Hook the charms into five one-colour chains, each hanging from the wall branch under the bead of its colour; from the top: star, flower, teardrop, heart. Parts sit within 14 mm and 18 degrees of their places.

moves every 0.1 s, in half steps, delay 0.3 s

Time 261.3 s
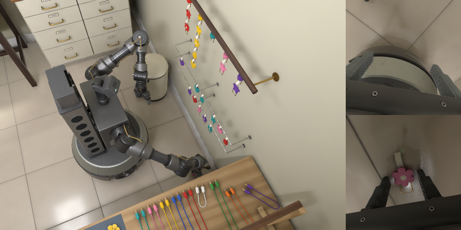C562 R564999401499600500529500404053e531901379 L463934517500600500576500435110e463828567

hold
R500498500500502500484
hold
hold
hold
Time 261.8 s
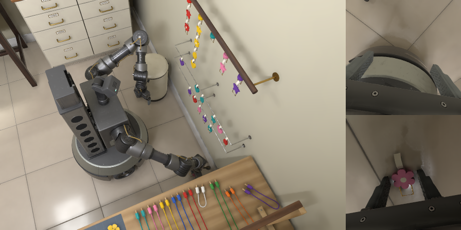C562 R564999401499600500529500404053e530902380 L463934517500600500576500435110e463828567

hold
hold
R498476502501500494500e507474481
R493452507502502489500
R475436520503504483500
R451438536505506481500
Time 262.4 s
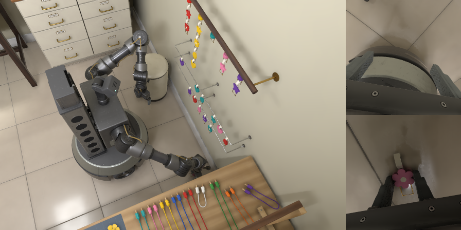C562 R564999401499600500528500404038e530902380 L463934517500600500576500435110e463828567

R439456547507506481500
R437482547506504485500
R444500540504504489500
R459506531503502493500
R476504516
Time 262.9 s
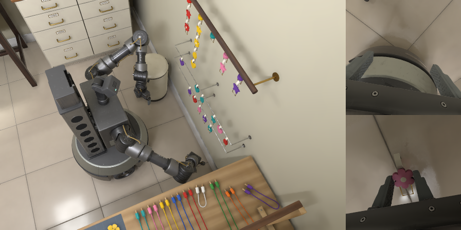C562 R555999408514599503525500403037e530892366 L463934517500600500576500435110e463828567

hold
R500500500500500500500
hold
hold
B494500504
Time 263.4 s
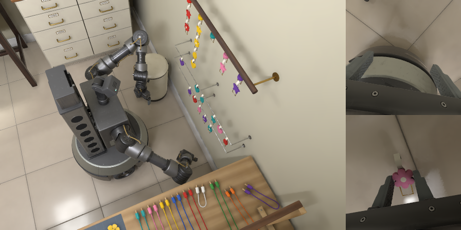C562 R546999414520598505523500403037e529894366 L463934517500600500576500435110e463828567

B482500512
B469499521
L498498500 B458499529
R500498502 B450498535
B443498539
B438498543
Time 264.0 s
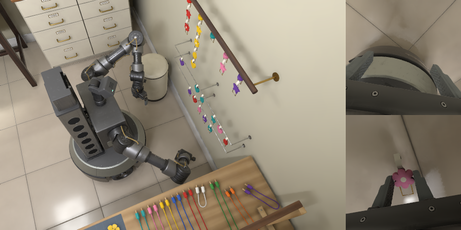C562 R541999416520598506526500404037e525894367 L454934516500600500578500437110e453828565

R500500500 B436497543
B437497544
B439498541
B446498535
B452498532
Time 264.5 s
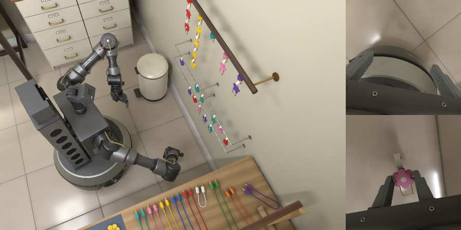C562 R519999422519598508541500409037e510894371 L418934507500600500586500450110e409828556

R500498500 B463499525
B474499516
R501502496 B487500509
hold
hold
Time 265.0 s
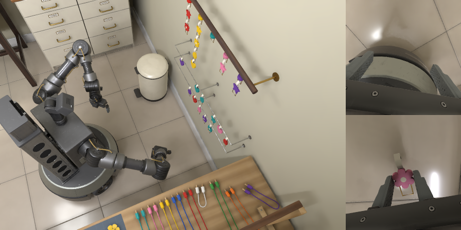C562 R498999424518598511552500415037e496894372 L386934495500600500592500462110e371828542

hold
hold
hold
B500500500
R500496500 L500496500
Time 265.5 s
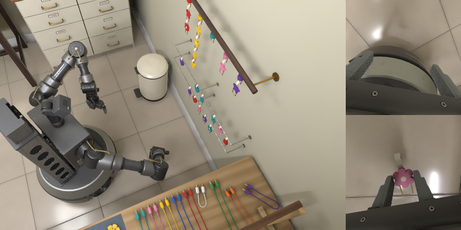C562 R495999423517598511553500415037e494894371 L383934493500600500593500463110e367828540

R500490500e500490500 L500490500e500490500
R500482500e500482500 L500482500e500482500
R500474500e500474502 L500476500e502476500
R500470500e500470500 L500470500e502470500
R500462500e500462500 L500462500e502462500
R500458500e500458500 L500456500e500458500
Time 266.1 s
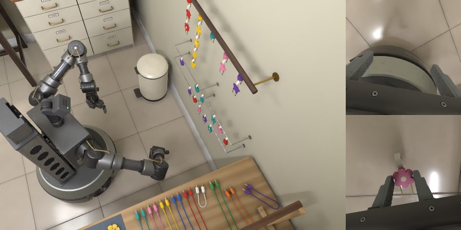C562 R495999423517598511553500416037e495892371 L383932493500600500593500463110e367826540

R500452500e500454498 L500452500e498452500
R500446500e503450496 L500446500e494448499
R500448500e503452496 L498450500e494450499
R500458500e500460500 L498458500e498458500
R500462500e500460502 L500462500e502462500
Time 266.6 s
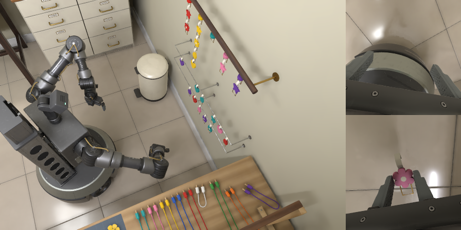C562 R495994423517598511554500416037e495882371 L383921493500600500593500463110e367816540

R500458500e500458500 L500458500e500458500
R500456500e500458500 L500458500e500458500
R500456500e500458500 L500458500e500458500
R500460502e500460502 L500460500e502460500
R500458502e500458502 L500458500e500458500
